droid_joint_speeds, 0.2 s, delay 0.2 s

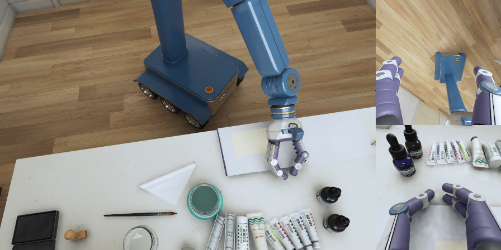R joints 90 14 44 82 24 24, 771 -495 24, 56 -56 -61, -67 -74 8, 13, tips 0 -16 145, 12 15 147, -12 15 146. L joints 161 0 84 0 -76 90, 547 225 418, 0 0 -100, 0 -100 0, 126, tips 0 75 145, 12 -74 147, -12 -74 147. Torso joints 701. Camera 719 -776 661, -35 33 -88, 79 61 -8

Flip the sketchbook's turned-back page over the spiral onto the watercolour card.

[0.16, -0.03, 0.37, -0.40, 0.11, 0.45, 0.89, 0.000, 0.000, 0.000, 0.000, 0.000, 0.000, 0.000, 0.000, 0.000, -0.01, -0.01, -0.01, 0.00, -0.01, 0.00, 0.00, 0.000, 0.000, 0.000, 0.000, 0.000, 0.000, 0.000, 0.000, 0.000, 0.000]
